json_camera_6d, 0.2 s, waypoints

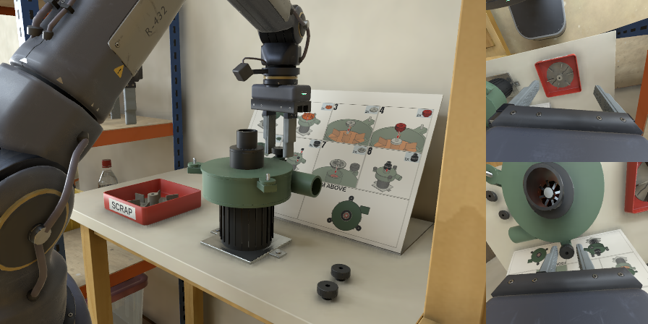R 69 -25 745, 0 97 23, -66 -17 73, 37. L -259 -99 840, 0 97 22, -53 -19 83, 110. Base. Camera 304, 0 -97 -23
{"right": {"position": [0.069, -0.025, 0.745], "rotation": [-0.752, 0.151, -0.642, -0.660, -0.172, 0.732], "gripper": 0.037}, "left": {"position": [-0.259, -0.099, 0.840], "rotation": [-0.849, 0.121, -0.515, -0.529, -0.190, 0.827], "gripper": 0.110}, "base": [0.000, 0.000, 0.000]}

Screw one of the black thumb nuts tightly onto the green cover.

{"right": {"position": [0.070, -0.024, 0.745], "rotation": [-0.353, 0.214, -0.911, -0.936, -0.083, 0.343], "gripper": 0.037}, "left": {"position": [-0.259, -0.099, 0.840], "rotation": [-0.849, 0.120, -0.515, -0.529, -0.191, 0.827], "gripper": 0.110}, "base": [0.000, 0.000, 0.000]}
